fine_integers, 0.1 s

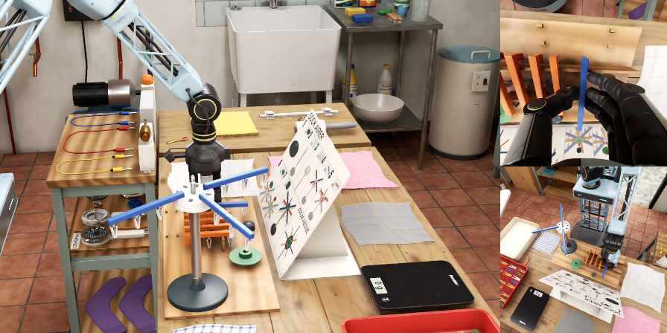R 628 322 869, 0 6 -100, 4 100 6, 11, tips 0 -19 176, 30 15 178, 0 15 178, -30 13 179. Camera 499 -1281 1714, 14 90 -42, 99 -15 0
62837,32233,86897,587,31362,888,1066,0,-1935,17618,3034,1484,17825,0,1461,17790,-3034,1341,17859

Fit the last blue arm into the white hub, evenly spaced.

62825,32037,86500,635,31423,774,0,0,34,16815,3034,314,17421,0,345,17439,-3034,453,17450
